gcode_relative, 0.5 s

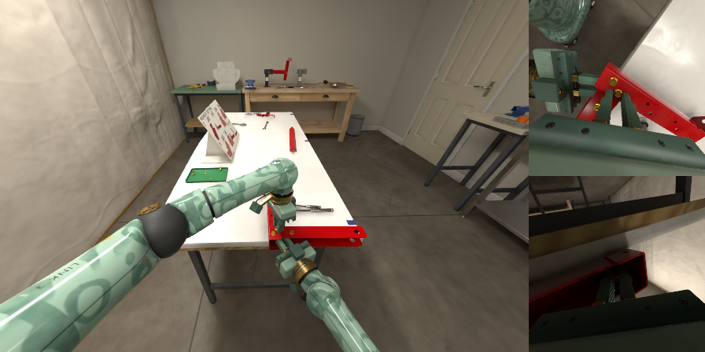R 546 -45 36, 87 49 1, -49 87 0, 10. L 554 -46 70, 0 0 -100, 92 39 0, 17. Base. Head 0 35. Camera 178 0 533, 82 0 -57, 0 -100 0

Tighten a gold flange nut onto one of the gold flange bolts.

T1 G91 G1 X0.0 Y0.0 Z0.0 A0.0 B0.0 C0.0 S0.0
T2 G91 G1 X3.8 Y4.3 Z0.3 A0.2 B-0.1 C60.3 S16.7
